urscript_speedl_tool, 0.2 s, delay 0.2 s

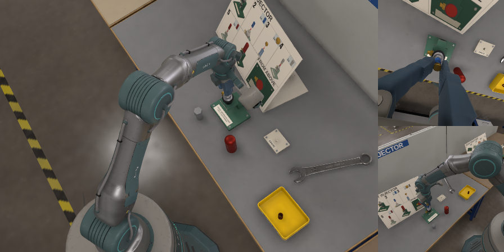R -100 1492 806, 0 100 0, 54 0 -84, 16. Base. Camera 1680, -14 90 41, 99 16 0

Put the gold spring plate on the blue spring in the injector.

speedl(in_tool([-0.004, -0.004, 0.004, 0.00, 0.00, 0.00]), a=5)
rq_move(165)
set_base([0.000, 0.000, 0.00])
